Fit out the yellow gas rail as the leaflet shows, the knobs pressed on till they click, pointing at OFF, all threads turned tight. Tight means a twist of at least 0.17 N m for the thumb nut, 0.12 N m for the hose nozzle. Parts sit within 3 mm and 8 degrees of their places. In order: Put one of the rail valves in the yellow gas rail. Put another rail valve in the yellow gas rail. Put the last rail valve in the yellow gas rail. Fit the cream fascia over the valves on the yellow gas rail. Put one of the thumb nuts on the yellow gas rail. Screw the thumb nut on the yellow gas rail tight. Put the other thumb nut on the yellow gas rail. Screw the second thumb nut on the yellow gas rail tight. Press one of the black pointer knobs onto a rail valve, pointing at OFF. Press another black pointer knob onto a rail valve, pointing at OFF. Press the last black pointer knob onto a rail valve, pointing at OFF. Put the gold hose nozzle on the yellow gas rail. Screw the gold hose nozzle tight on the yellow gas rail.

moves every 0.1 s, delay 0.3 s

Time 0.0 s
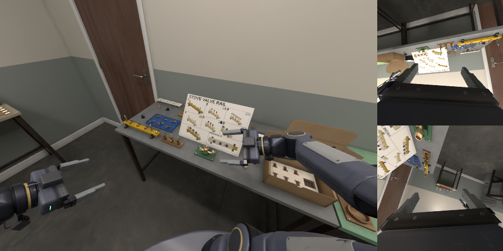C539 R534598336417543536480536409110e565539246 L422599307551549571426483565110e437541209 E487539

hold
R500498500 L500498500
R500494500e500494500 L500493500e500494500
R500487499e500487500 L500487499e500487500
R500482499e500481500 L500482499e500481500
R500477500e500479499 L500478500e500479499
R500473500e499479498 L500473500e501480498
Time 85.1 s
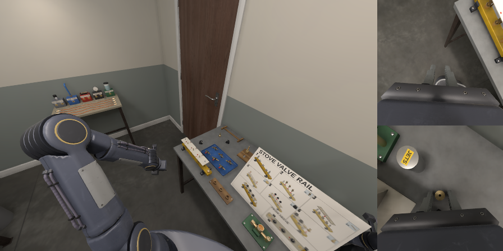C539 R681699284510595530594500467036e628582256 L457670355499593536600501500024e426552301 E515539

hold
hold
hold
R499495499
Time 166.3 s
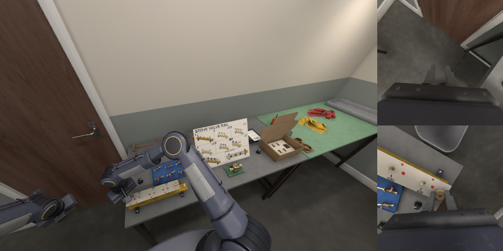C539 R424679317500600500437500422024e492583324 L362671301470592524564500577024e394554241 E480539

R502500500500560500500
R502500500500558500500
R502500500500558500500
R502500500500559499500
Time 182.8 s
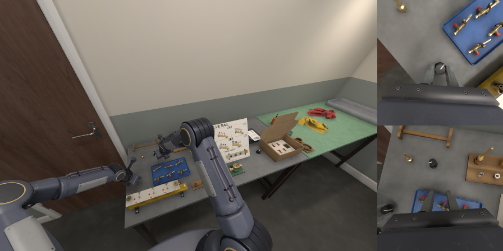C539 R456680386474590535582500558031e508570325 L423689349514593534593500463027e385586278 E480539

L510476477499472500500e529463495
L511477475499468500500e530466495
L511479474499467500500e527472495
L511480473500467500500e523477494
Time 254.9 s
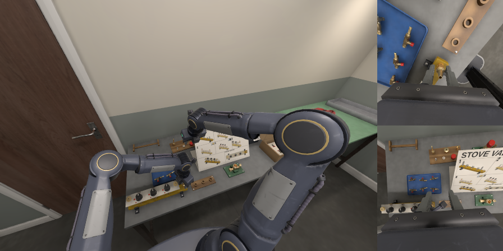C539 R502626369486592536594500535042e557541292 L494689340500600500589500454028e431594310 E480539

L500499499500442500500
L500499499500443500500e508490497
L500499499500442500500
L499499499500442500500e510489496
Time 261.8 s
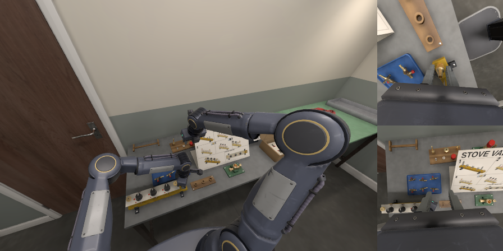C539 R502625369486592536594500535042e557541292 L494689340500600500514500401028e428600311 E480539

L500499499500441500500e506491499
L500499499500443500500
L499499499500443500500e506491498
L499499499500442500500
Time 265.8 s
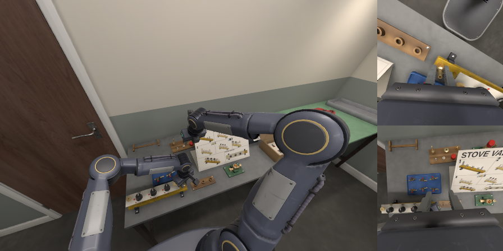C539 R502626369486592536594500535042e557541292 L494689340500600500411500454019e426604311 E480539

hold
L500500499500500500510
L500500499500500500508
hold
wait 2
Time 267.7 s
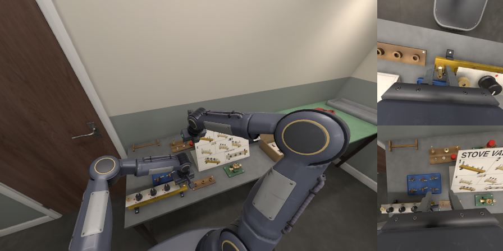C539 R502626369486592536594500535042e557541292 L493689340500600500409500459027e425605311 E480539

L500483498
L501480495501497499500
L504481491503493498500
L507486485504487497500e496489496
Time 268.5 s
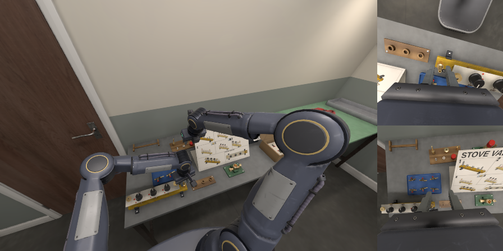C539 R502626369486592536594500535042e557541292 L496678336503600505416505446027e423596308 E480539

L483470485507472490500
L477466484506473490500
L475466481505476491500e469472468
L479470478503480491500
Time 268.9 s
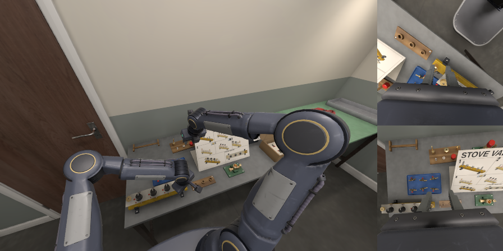C539 R502626369486592536594500535042e557541292 L493668327510597522449524417027e415584301 E480539

L484478479502484493500
L489486482502489495500
L494492486501493497500
L498496492
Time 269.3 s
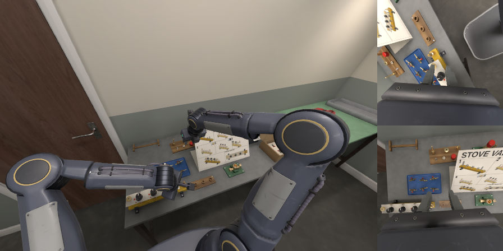C539 R502626369486592536594500535042e557541292 L485656319514594531480534408027e405573288 E480539

L499498498500499499500
hold
hold
hold
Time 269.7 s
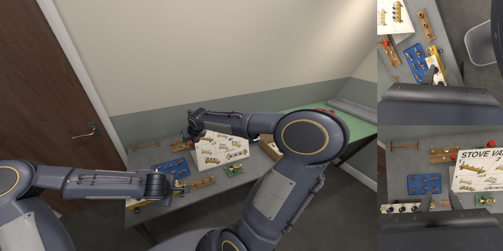C539 R502626369486592536594500535042e557541293 L483653316515593533487535407027e402570284 E480539

hold
L501500499
hold
hold
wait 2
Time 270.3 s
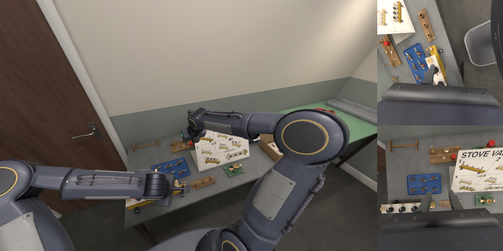C539 R502626369486592536594500535042e557541292 L483654316515593533487535407027e403570284 E480539

hold
hold
hold
hold
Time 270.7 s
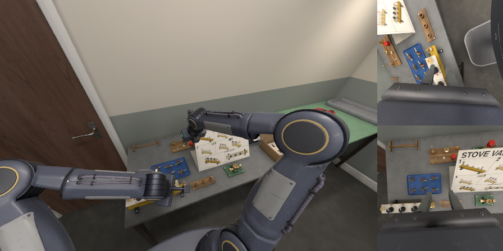C539 R502626369486592536594500535042e557541292 L483654316515593533487535407027e403570284 E480539

hold
hold
hold
hold
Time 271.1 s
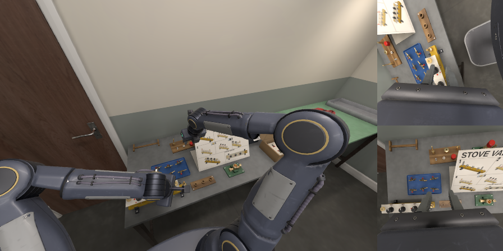C539 R502626369486592536594500535042e557541292 L483654316515593533487535407027e403570284 E480539

done
